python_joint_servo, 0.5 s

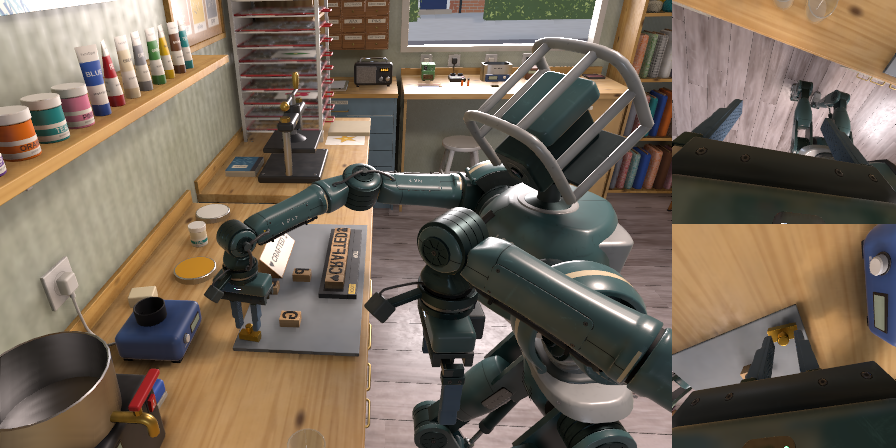R joints 99 -2 -111 40 -67 84 143, 602 -26 56, 1 0 -100, 97 -24 1, 29. L joints 4 114 30 125 -50 101 -135, 276 312 242, 0 0 -100, 0 -100 0, 110. Torso joints 331. Base. Camera 398 768 721, 1 -88 -48, -100 0 -2
right.servo_j([1.735, -0.037, -1.946, 0.696, -1.177, 1.458, 2.497])
right.gripper.move(0.029)
left.servo_j([0.069, 1.990, 0.524, 2.188, -0.875, 1.758, -2.356])
left.gripper.move(0.110)
torso.move(0.331)
base.move(0.000, 0.000, 0.000)

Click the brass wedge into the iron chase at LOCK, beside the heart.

right.servo_j([1.721, -0.027, -1.951, 0.717, -1.185, 1.432, 2.514])
right.gripper.move(0.000)
